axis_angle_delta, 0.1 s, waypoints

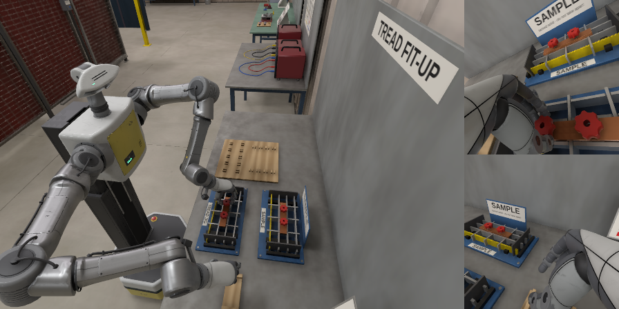R 628 -401 152, -5 50 -87, 99 10 0, 21, tips 14 25 134, 17 77 136, 7 47 80, -11 43 71. L 564 -75 60, 0 0 -100, -88 -48 0, 24, tips 15 -29 134, 26 -70 136, 7 -69 135, -11 -44 69. Base. Camera 730 -754 959, -14 74 -66, 99 16 -3

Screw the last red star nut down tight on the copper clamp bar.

right position: 0.0 0.0 0.0; rotation: -1.00 0.09 -0.03 0.1; gripper: 2.1; thumb: 0.0 0.0 0.0; index: 0.1 0.0 0.0; middle: 0.0 0.0 -0.1; ring: 0.0 0.0 -0.1
left position: 0.0 0.0 0.0; rotation: -0.01 0.00 -1.00 36.3; gripper: 1.0; thumb: 0.1 -1.4 -0.4; index: -0.1 0.8 -0.3; middle: 0.0 0.7 -0.3; ring: 0.0 0.0 -0.3
base: 0.0 -0.1 0.0
